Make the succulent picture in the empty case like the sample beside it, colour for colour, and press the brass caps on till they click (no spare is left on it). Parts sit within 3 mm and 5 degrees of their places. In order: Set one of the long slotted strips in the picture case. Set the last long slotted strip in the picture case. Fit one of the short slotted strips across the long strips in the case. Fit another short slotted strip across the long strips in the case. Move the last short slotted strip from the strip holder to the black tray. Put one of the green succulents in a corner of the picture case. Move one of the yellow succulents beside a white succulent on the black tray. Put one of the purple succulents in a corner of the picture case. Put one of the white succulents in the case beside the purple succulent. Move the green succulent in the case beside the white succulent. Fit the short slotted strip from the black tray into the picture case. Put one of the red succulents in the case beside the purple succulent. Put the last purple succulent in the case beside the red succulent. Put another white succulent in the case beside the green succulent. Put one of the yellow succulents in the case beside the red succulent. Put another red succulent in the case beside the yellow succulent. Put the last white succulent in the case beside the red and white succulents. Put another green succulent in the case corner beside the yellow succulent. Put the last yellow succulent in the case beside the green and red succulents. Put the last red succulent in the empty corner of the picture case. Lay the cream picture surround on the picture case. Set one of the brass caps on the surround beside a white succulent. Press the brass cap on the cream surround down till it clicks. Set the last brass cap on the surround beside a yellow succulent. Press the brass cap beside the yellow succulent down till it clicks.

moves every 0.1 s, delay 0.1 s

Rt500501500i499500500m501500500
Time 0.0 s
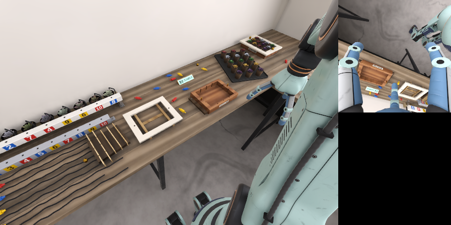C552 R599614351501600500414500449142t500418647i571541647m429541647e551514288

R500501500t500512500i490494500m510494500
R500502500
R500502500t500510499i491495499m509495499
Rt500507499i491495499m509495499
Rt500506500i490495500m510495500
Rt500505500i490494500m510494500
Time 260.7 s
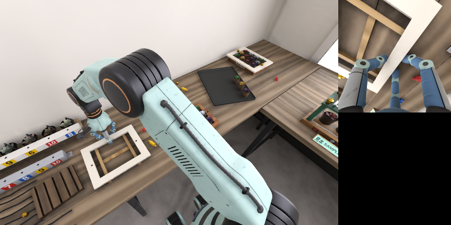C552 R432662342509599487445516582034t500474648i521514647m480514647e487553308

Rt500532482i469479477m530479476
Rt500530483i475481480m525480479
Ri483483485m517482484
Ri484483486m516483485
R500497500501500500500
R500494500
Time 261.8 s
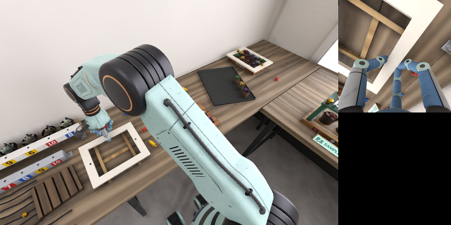C552 R432657342509599488445515582017t500476646i506511640m494512640e488550307

hold
hold
R500492500498500499500
R501483500496500498500
R506474503495500498500
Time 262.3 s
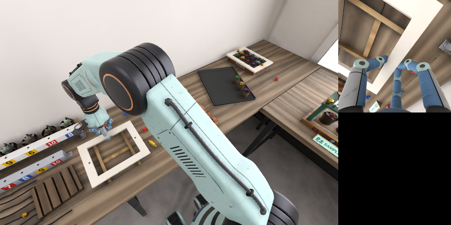C552 R432654342509599486445517582017t500476646i506511640m494512640e488549307

R514473506495500498500
R529480514
R542492520
R550498522
R550499522
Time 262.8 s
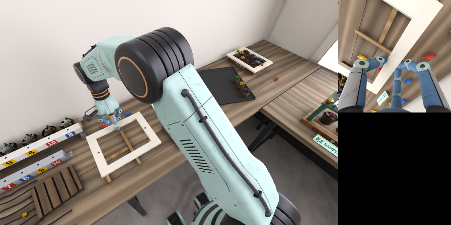C552 R447645349511598481446522581017t500476646i506511640m494512640e496543308

R551499523
R550500522
R551500523
R550500523
R550499523500499499500
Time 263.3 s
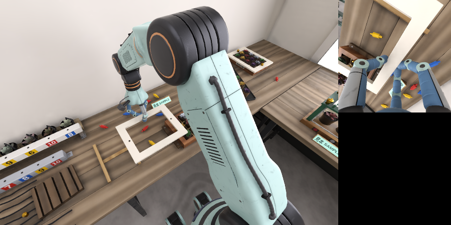C552 R474645361511598481446522581017t500476646i506511640m494512640e509537312

R549499522
R550500522
R549500522
R549499522
R545500521
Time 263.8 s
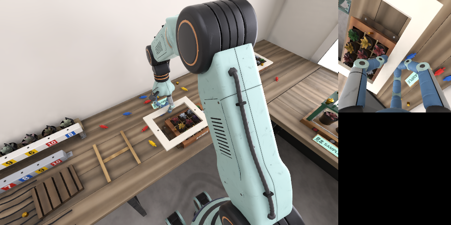C552 R502644373511597481445522581017t500476646i506511640m494512640e520535316

R537505517
R528510513
R515512507
R506512502
R501507500
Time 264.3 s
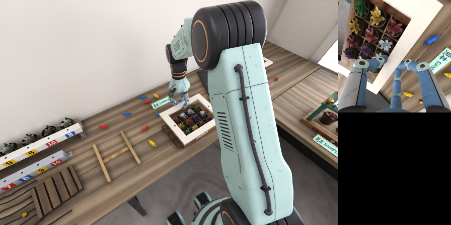C552 R517648380512597481445522581017t500476646i506511640m494512640e527538321

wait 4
R500500500
hold
hold
R502503500
R504506501
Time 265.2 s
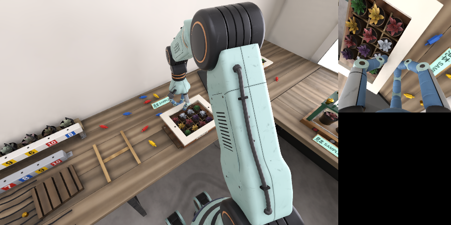C552 R517650380512597481445522581017t500476646i506511640m494512640e527538322

R503506501
R501504501
R501503500
R501502501
R500502501
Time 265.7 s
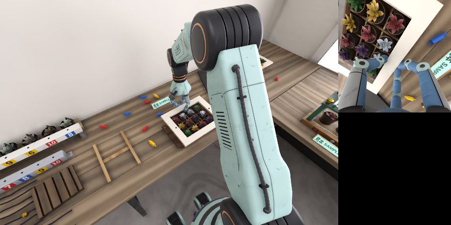C552 R518652380512597481445522581017t500476646i506511640m494512640e527539324

R498502501
R498501499
R499501498
R501501498
R502501499
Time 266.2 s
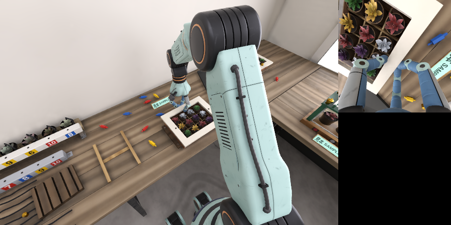C552 R518653380512597481445523581017t500476646i506511640m494512640e527540324

R501502500
R500504500
R500505500500500501500
R500505500
R501505500
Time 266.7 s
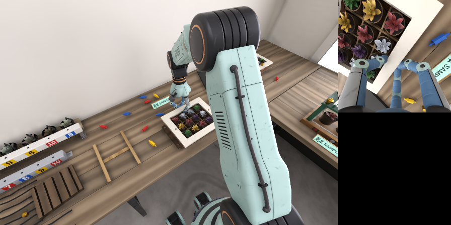C552 R518655380511598481445522581017t500476646i506511640m494512640e527541324

R500504500
R500502500
hold
hold
R500501500501500500500t500527486i485487489m515487488
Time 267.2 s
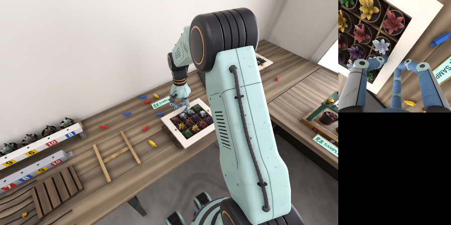C552 R518657380511598481445522581017t500476646i506511640m494512640e526541325

R500502501t500514493i497495498m503495498
Rt500499499i513504505m487504505
R499502501t500494500i519507506m481507506
R498502501t500493501i521507507m479507506
R498501502t500494501i516501504m484501503
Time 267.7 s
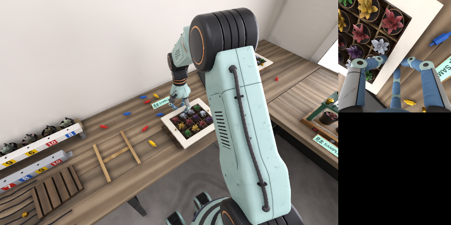C552 R518657381511598482445521581036t500472646i519516645m481517645e526541325

Rt500496501i506498501m494498501
Rm499497500
R500500499i498499499m502499500
R501499499
R501496499
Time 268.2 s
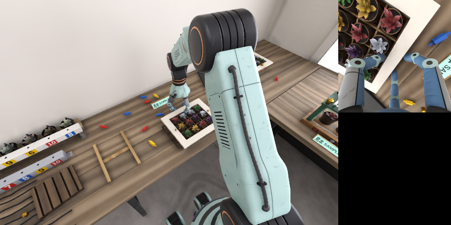C552 R517657381511598482445521581048t500467647i528516647m473516647e526542325

R500492500t500501500
R500489500t500502499
R500487500
R500485500t500501500
R500484500
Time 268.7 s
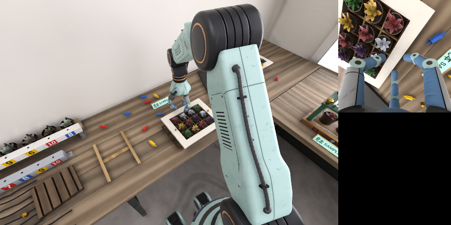C552 R518652381511598482445521581046t500469646i527516646m473516647e527539323

R500483500
R500485500
R500491500
R500497500
hold
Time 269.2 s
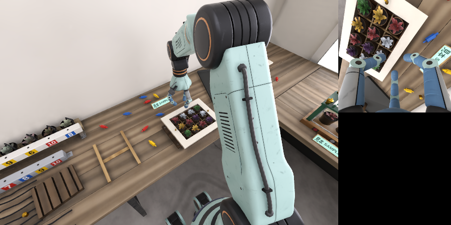C552 R518645381511598482445521581046t500469647i527516646m473516647e528536320

hold
R500500507501500501500t500506500i492495500m505497500
R499500515502500502500
R499500526505500503500t500506500i496498500m505497500
R500500535507501504500t500505500i497498500m505497500
R500500543508501505500t500507498i492496497m508495497
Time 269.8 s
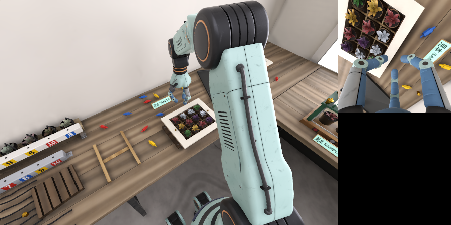C552 R517645387509599486445517582034t500475647i521512647m478513647e528538323

R500500548509501505500t500501500i499499500m502499500
R499500551510502506500t500500501i500500501
R500500550510502506500t500499501
R499500550510501506500
R499500549510501506500
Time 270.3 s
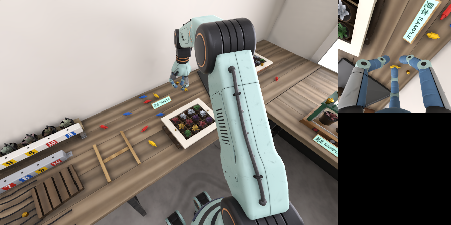C552 R517645413499600501446499584027t500478647i518511647m481511647e531549332

R499501549511501506500
R500505545511501506500
R500516532507501504500
R500526519
R499526509
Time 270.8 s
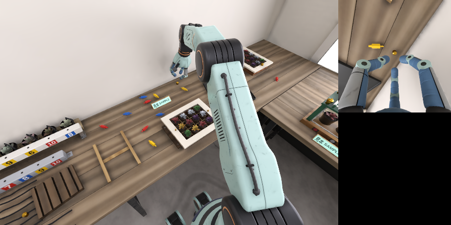C552 R517648436489598517449480584027t500479647i518511647m481511647e533564342

R499519503
R500509500
hold
R500500500
hold
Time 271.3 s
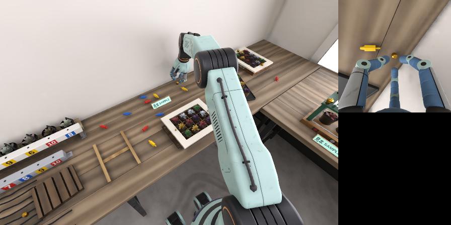C552 R517656438489598517449479583027t500479647i518511647m481511647e533570344

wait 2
R499503501
R499508501
R498513502
R498515503
R498514502
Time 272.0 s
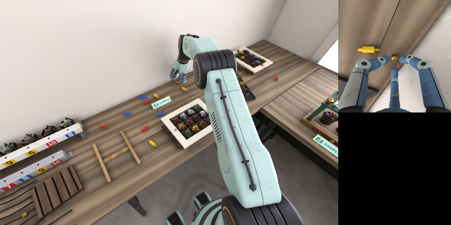C552 R516659439489598517449479583027t500479647i518511647m481511647e533573345

R499509502
R500505501
hold
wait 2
Rt500505500i495497500m505497500
hold
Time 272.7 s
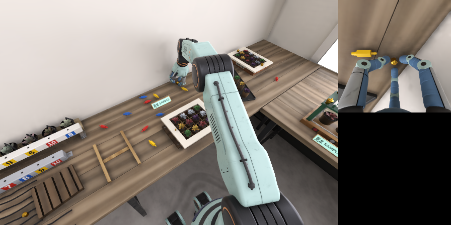C552 R515663440489598517449480583027t500479646i518511647m481511647e533576346

Rt500505500i495497499m505497499
Rt500504500i495497499m505497499
Rt500504501i495497500m505497500
Rt500499500i500499500
Rt500502499i496498498m503498499
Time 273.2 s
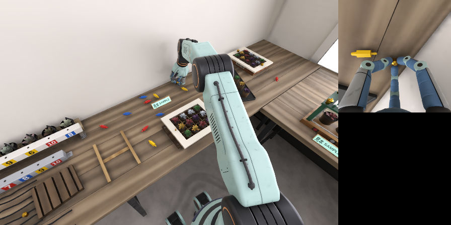C552 R516663440489598517449480583012t500486647i513507647m488507647e533576346

Rt500507496i490494494m508495494
Rt500512494i485492491m513492491
Rt500509496i488493493m510494494
R500498500m509495495
R500495499
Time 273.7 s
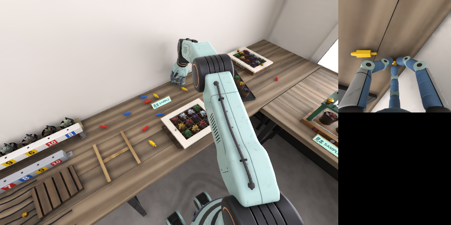C552 R516663440489598517449479583010t500487646i512507646m489506646e533576346

R501491498
R501488498
R501487498
R501490498
R501494499
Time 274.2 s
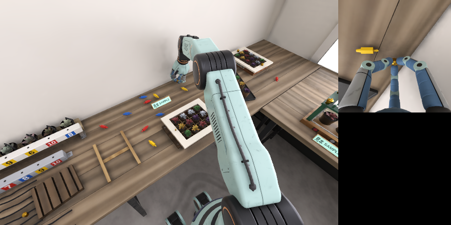C552 R516659439489598518449479583010t500487646i512507646m489506646e533572345

hold
hold
hold
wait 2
R501492498
R502483496
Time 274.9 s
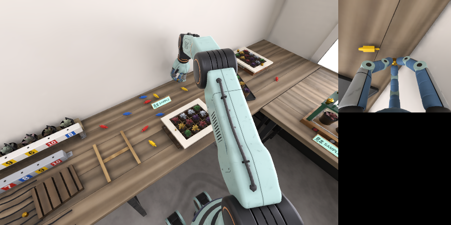C552 R516657439489598517449479583010t500487646i512507646m489506646e533571344

R505472491
R509467484500501500500
R516473472500505500500t500509495i489492493m510495494
R522486460500509500500
R525495454499511500500t500510495i488492493m511494494
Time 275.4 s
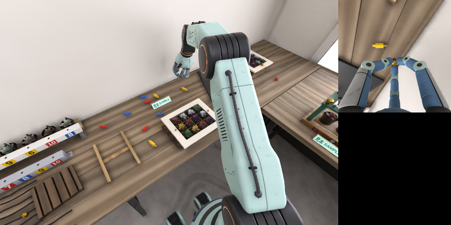C552 R520644431490598518452479585010t500487646i512507646m489506646e535555337

R525499452499511500500t500511495i486491492m512493493
R526501452499511500500t500512494i484490490m514492492
R526501452498511500500
R526501452498511500500
R526500452499511500500
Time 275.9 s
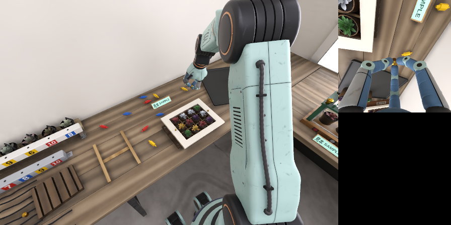C552 R534643406493598520470479593009t500487646i512506646m490506646e539533320

R526500451499510500500
R526501452499510500500
R523504458499510500500
R518507467498508500500
R511512481498505500500
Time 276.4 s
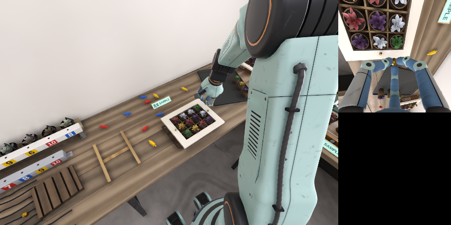C552 R547643381496598521489479597009t500487646i512506646m490506646e542522305

R505514492
R502510498
hold
hold
hold
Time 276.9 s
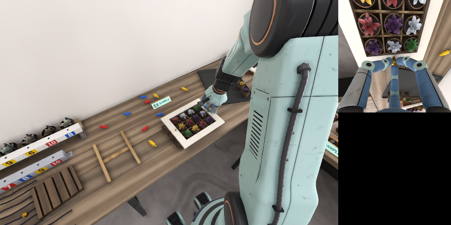C552 R551648376497598520493480598009t500487646i512506646m490506646e543522305

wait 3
R500501500501500500500
R501502501
R501503501501500501500
R500504500
R500505500
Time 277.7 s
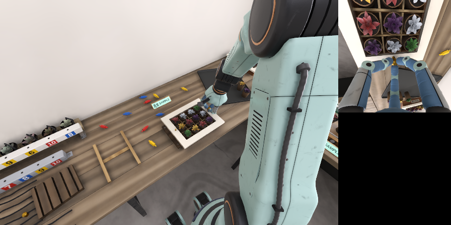C552 R551649376496598521493479598009t500487646i512506646m490506646e543522306

R500505500
R500504500
R500502500
hold
hold
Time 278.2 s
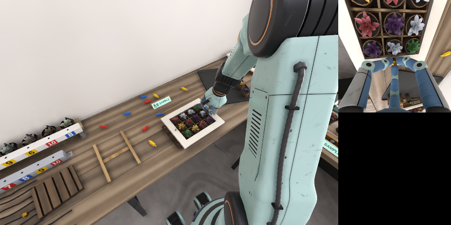C552 R551651376496598521493479598009t500487646i512506646m490506646e543523307

Rt501509495i488492493m509494494
Rt500503498i496497498m503498498
Rt500499500i501501500m499501500
Rt500497500i503502500m498502500
Rt500497500m497502500
hold
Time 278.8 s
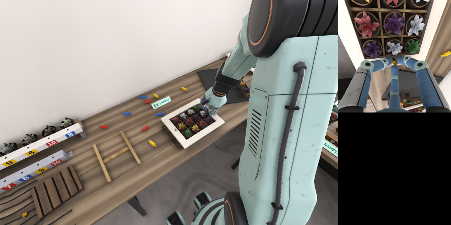C552 R551651376496598521493479598014t500485646i514507647m488507646e543523307

Ri501501500m498501500
Rt500499500i501501500m498501500
R500500500499500500500t500499500i501501500
R500498501495500499500
R499495502491500498500
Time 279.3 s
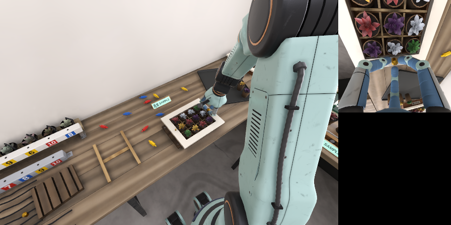C552 R551651376496598519493480598019t500482646i516509646m485509646e543523307

R499493502487500497500
R499493502486500497500t500499500
R500495502491500498500
R500498501496500499500
hold
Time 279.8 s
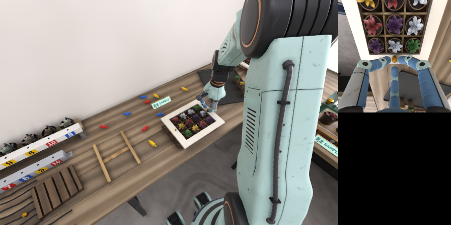C552 R551648376500600501493499600020t500482646i516509646m485509646e543526311

hold
Rt500504500i496498500m503498500
hold
Rt500504500i496498500
Rt500504501i496497500m503498501
Rt500504501i496497500m503498501
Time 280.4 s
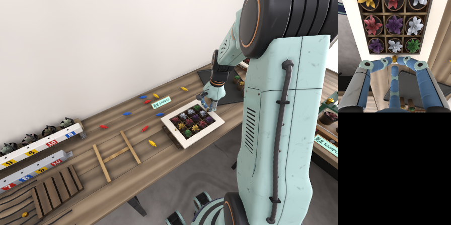C552 R551648376500600500493500600013t500485646i512507647m487508646e543526312

Rt500505500i496497500m504498500
Rt500506500i495498500m505497500
Rt500506500i495498500m505497500
R500501500t500505500i496498500m505497500
R500504500t500503498i496497498m504498498
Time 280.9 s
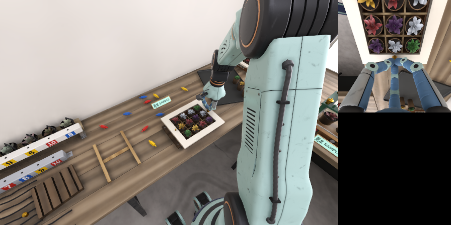C552 R551648376500600500493500600001t500492647i507504647m492505647e543526312

R500507500t500506497i493495496m507496496
R500507500
R500509499t500509496i490494495m509494495
R501511499
R501513500
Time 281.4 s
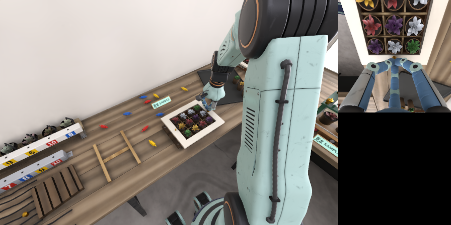C552 R551649377500600501493499600000t500493647i506504648m493504647e543527313

hold
hold
R501507500t500506497i492495496m507495496
R501502500t500498499i500499498m499500498
R501498500t500489499i509505499m491505499
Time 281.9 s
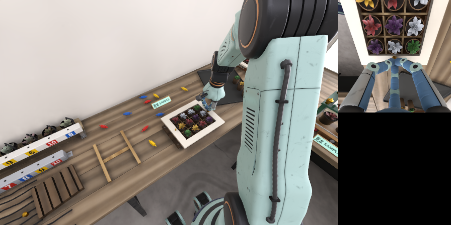C552 R551649377500600500493500600000t500493647i506504647m493504647e543527313

R500492499t500486499i512507499m488507499
R500487499t500489500
R499485499m494503501
R491485495
R481486489500498500500
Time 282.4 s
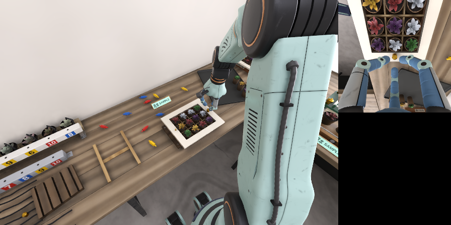C552 R550644376500600500493500600026t500479646i518511646m482510646e543525310

R468491480500494500500
R458498473500491500500
R450501468499490500500
R447501466499490501500
R444501465500489501500
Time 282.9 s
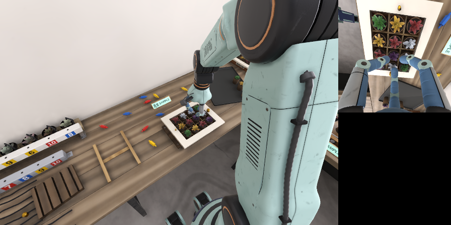C552 R529641363501600500480500598027t500479646i519511646m481511647e536519300

R445501465500490501500
R445502465499490500500
R445502465499490500500
R445501466499490501500
R445501466499490501500
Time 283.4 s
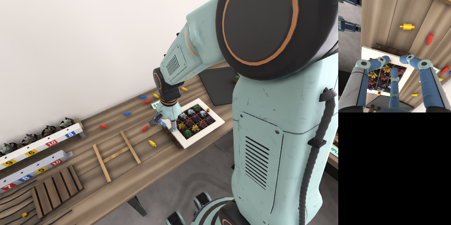C552 R499641344501600501461500592027t500479646i519511646m481511647e529517290

R445501466499490501500
R444501466499490501500
R444501466500490501500
R444502466500490501500
R444502466499489501500
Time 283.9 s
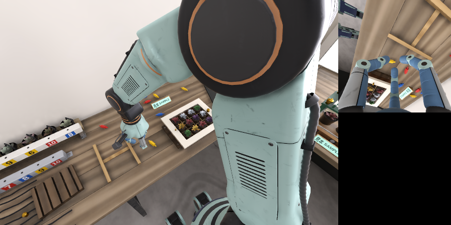C552 R469642326501600501445500583027t500479646i519511646m481511647e520518287

R444502466499489501500
R444501466499490501500
R444501466499490501500
R444502466499490501500
R442502466499490501500
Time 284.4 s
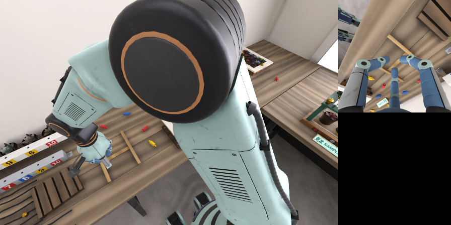C552 R439643307500600500430500571027t500479646i519511646m481511647e505524285

R444501466500490501500
R444501466500490501500
R444501466499490500500
R443502466499490500500
R443502466500490501500
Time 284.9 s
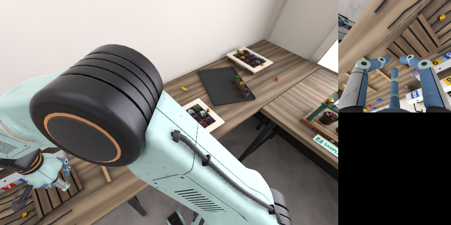C552 R408643288501600500418501557027t500479646i519511646m481511647e486535279

R445502466500489501500
R446502466500489501500
R450505469500489501500
R464517478500493501500
R480529489
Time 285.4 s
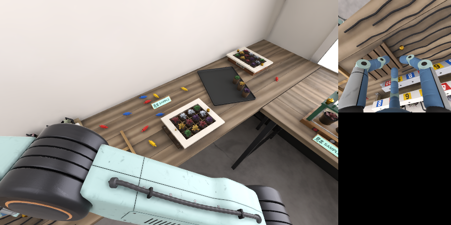C552 R381645271501600501408501540027t500479646i519511646m481511647e466558269

R491528496
R497520499
R500510500
hold
hold
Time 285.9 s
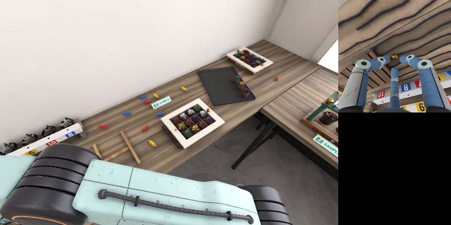C552 R377656269500600501408500539027t500479646i519511646m481511647e461568267

hold
hold
R499504500
R499508501
R500513501
R500514500
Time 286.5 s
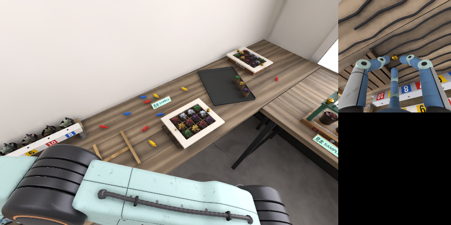C552 R377658269500600501408500539027t500479646i519511646m481511647e460569267

R500513500
R500510500
hold
R500501500
hold
